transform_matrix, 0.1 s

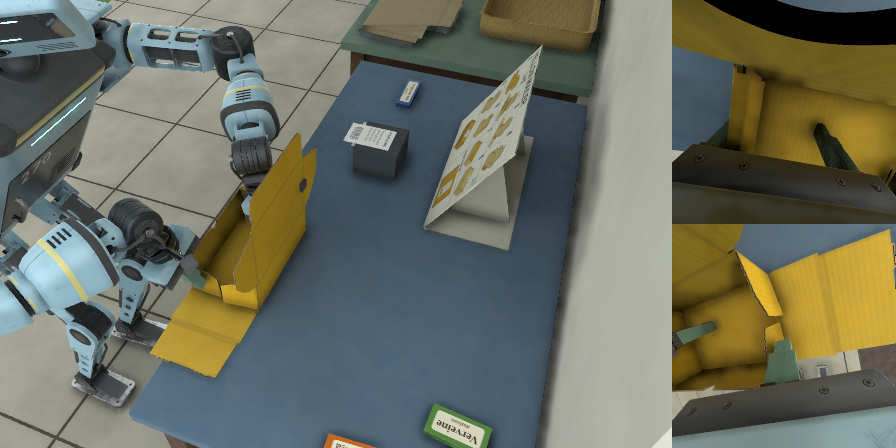R 537 -141 843, 26 22 -94, -5 -97 -24, 0. L 603 73 795, 18 -3 -98, -4 -100 3, 88. Base. Camera 1040 -701 1755, -24 64 -73, 94 35 -1
right matrix: 0.964 -0.045 0.261 0.537 -0.106 -0.969 0.224 -0.141 0.242 -0.244 -0.939 0.843; gripper: 0.000
left matrix: 0.983 -0.045 0.178 0.603 -0.039 -0.999 -0.034 0.073 0.180 0.027 -0.983 0.795; gripper: 0.088
base: 0.000 0.000 0.000

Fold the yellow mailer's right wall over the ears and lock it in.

right matrix: 0.929 -0.054 0.366 0.507 -0.189 -0.919 0.346 -0.180 0.318 -0.391 -0.864 0.834
left matrix: 0.983 -0.045 0.176 0.602 -0.045 -0.999 -0.007 0.073 0.176 -0.001 -0.984 0.782
